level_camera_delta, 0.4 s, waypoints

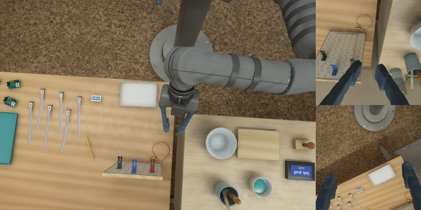R -64 591 413, 0 100 0, 93 0 -37, 124. L 43 689 14, -6 84 -54, 98 -4 -17, 27. Camera 1820, -1 99 12, 100 1 0

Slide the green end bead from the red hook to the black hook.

R500500500500500500500 L435574401463489509500
